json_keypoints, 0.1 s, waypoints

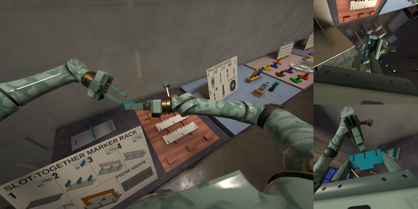R 430 -6 313, 38 91 -17, 64 -39 -67, 91. L 467 37 334, -55 -73 -40, 33 -63 70, 24. Base. Camera 125 -21 629, 66 -18 -73, -26 -97 0
{"right": {"points": [384.3, -115.1, 332.4, 394.7, 15.6, 349.6, 465.2, -27.4, 275.6]}, "left": {"points": [532.8, 125.4, 382.0, 474.3, 23.6, 349.0, 459.9, 51.2, 318.4]}, "base": [0.0, 0.0, 0.000]}

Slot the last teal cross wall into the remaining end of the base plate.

{"right": {"points": [383.7, -115.4, 332.3, 397.0, 13.4, 346.5, 461.8, -26.0, 278.5]}, "left": {"points": [513.7, 101.4, 368.0, 456.0, -0.8, 335.0, 441.7, 26.5, 304.1]}, "base": [0.3, 0.5, -0.001]}
